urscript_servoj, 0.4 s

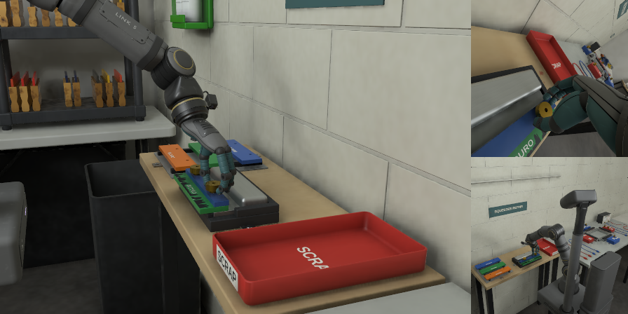R joints -23 23 -22 107 -37 48 100, 496 -67 64, 0 1 -100, 30 -95 -1, 34, tips 13 16 104, 20 62 105, 5 63 106. Torso joints 526. Base. Camera 245 -834 342, 34 90 -27, 94 -35 0
servoj([-0.4057, 0.4028, -0.3871, 1.8610, -0.6484, 0.8420, 1.7514])
rq_move(149)
set_thumb([0.013, 0.016, 0.104])
set_index([0.020, 0.062, 0.105])
set_middle([0.005, 0.063, 0.106])
set_torso([0.526])
set_base([0.000, 0.000, 0.0000])

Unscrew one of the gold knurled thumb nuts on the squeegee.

servoj([-0.3074, 0.8128, -0.4389, 1.2406, -0.1632, 1.5803, 2.3122])
set_base([0.000, 0.000, 0.0001])
